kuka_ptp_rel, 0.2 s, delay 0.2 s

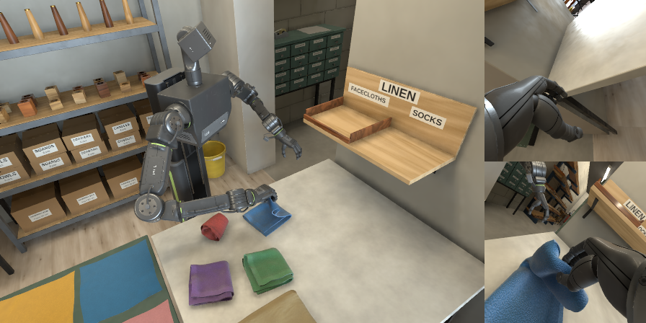R joints 17 52 -40 114 94 -39 -51, 418 -100 91, 13 41 -90, 27 86 43, 8, tips 13 32 102, 18 52 104, 3 53 105, -11 49 103, -23 50 91. L joints -31 58 -8 135 6 -53 54, 360 280 42, 13 0 -99, -99 1 -13, 59, tips 13 -3 104, 18 -76 105, 3 -75 105, -11 -76 102, -23 -77 91. Torso joints 715. Base. Camera 827 -860 907, -45 67 -58, 86 51 -8

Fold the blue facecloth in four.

R: PTP_REL {A1 0.09, A2 -0.09, A3 -0.02, A4 -0.24, A5 0.17, A6 -0.10, A7 -0.22}
R: GRIP(0.0)
L: PTP_REL {A1 0.06, A2 -0.01, A3 -0.04, A4 -0.02, A5 0.03, A6 -0.02, A7 -0.02}
L: GRIP(59.7)
